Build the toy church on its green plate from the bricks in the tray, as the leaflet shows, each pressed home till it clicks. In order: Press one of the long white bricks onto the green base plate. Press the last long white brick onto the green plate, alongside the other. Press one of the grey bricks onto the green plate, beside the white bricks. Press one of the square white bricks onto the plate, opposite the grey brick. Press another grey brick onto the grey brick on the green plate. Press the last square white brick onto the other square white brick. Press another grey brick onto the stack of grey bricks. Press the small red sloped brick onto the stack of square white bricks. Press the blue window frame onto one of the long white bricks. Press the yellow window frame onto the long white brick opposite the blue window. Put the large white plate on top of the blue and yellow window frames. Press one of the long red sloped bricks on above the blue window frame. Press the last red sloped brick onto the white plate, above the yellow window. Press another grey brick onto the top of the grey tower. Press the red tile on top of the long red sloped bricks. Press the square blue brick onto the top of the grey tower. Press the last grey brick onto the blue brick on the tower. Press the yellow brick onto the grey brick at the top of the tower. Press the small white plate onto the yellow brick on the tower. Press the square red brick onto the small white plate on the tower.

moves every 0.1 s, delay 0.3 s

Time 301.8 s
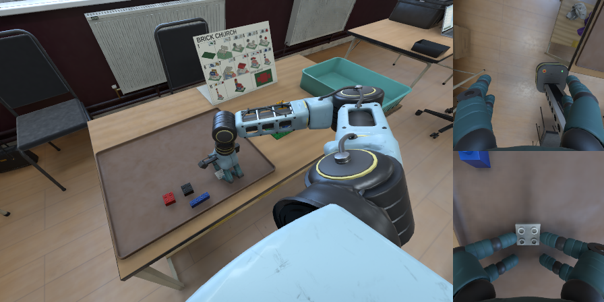C549 R497635343500600500444500583028t519478609i519522609m481523609r481478609e570561336 L376557237500600500572500569112t519566631i519434631m481434631r481566631e393527166 E456550

Rm500495500r500505500
Rm500495500r500505500
Ri500501500m500495500r500505500
Rm500495500r500505500
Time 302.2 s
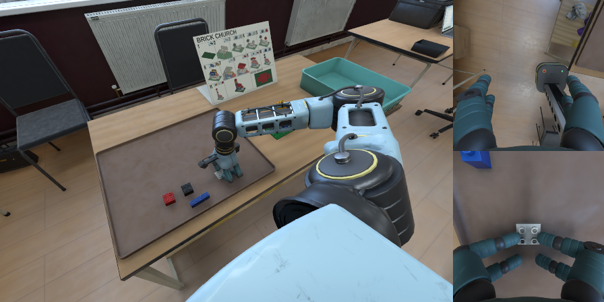C549 R497635344500600500444500583021t519481609i519519609m481517609r481484609e570561336 L376557237500600500572500569112t519566631i519434631m481434631r481566631e393527167 E456550

Rm500495500r500505500
Rm500495500r500505500
Rm500495500r500505500
Rt500501499i500499500m500499499r500501499
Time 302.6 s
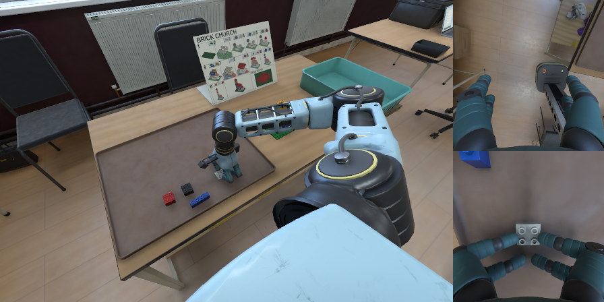C549 R497635343500600500444500583023t519480609i519519609m481511609r481489609e570561336 L376557237500600500572500569112t519566631i519434631m481434631r481566631e393527167 E456550

Rt500503499i500497499m500498498r500502498
Rt500503498i500496498m500498497r500502497
Rt500503499i500496498m500497497r500503497
R501498499t500503499i500495498m500496497r500504497
R501495499
R501492500t500504498i500494497m500495497r500504497
